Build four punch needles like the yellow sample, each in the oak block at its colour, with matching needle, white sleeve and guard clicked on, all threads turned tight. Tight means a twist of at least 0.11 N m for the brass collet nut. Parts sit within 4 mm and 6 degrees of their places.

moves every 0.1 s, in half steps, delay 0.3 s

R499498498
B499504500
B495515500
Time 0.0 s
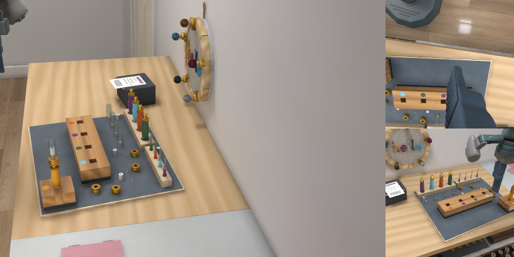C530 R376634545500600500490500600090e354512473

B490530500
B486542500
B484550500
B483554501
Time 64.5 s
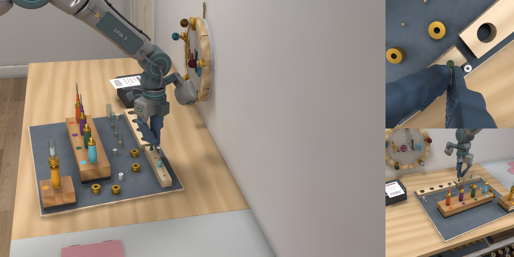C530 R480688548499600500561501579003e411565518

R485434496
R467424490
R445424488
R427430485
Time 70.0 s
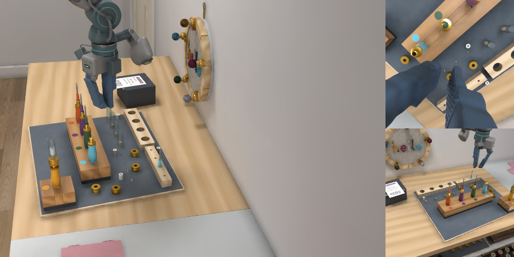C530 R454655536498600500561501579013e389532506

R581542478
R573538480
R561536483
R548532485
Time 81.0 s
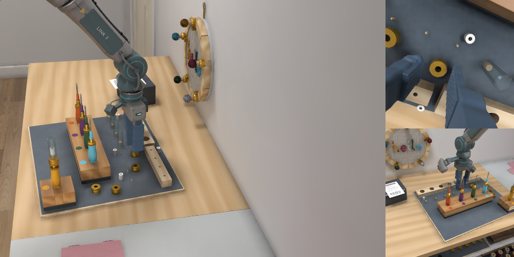C530 R464694553499600501457499590034e406559522

R502520494
R501512496
R499506496
hold
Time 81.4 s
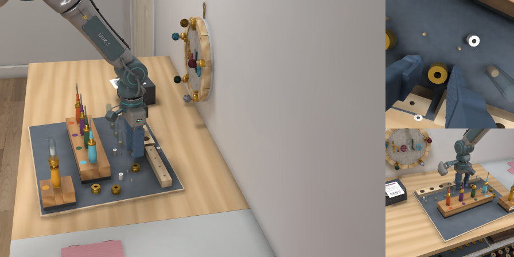C530 R464698552499600500457499590034e407562522

hold
hold
hold
R499498498500500500466
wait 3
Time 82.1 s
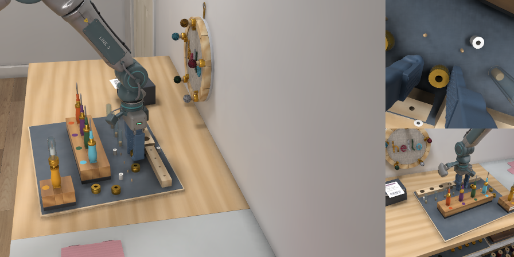C530 R464700552499600501457499590034e408564522

hold
hold
R498494499
R498486499
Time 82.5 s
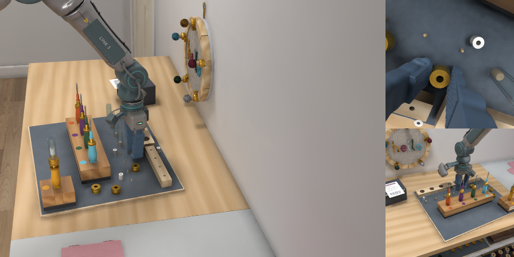C530 R464700552499600501457499590024e408564522

R498468499
R496448499500496500500
R492430500500488500500
R486418504500478500500
R479414508500464500500
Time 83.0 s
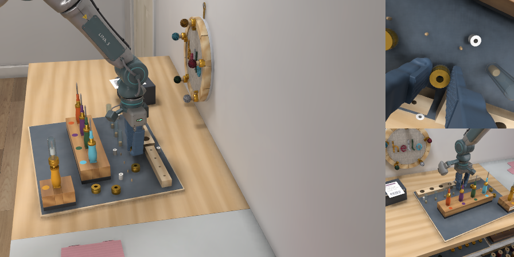C530 R464696552499600501457499590024e407562522

R469418512498454499500
R462426516500446500500
R455432518499442502500
R450440521499438502500
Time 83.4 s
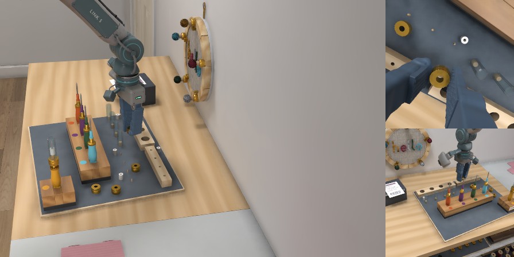C530 R460677554500600500435500576024e398547520

R449444525500436500500
R445450524499436502500
R441454524499436502500
R440460528500436500500
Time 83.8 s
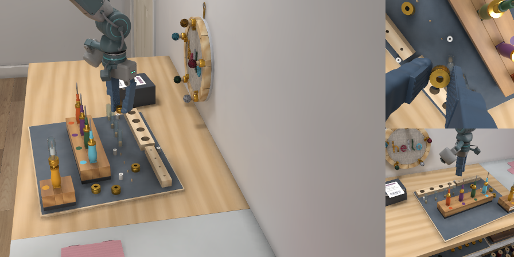C530 R450664559500600500408500539024e388538519

R435462529500438500500
R433462528499444502500
R433464528499450502500
R438470528499460502500
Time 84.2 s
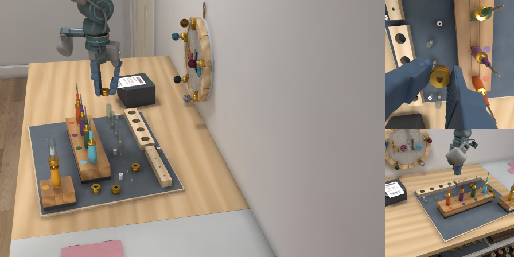C530 R437656566500600500400500492024e379530520

R442478527502470501500
R450488521502480501500
R459498517500490500500
R472508511499496502500
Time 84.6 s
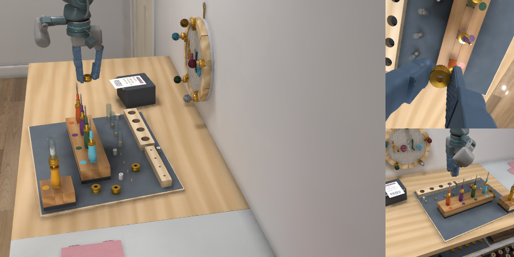C530 R425650572500600500407499464024e372527520

R486512504
R494508498
hold
hold
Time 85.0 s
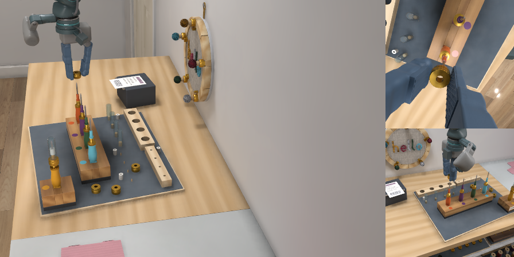C530 R418651575499600500410499457024e368526522

hold
hold
hold
R498502499
R498508499502500501500
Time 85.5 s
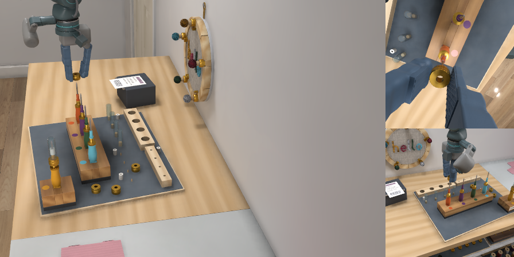C530 R418652575499600500410499457024e368526522

R498518499
R499526498
R497536497
R497540497
R497538497
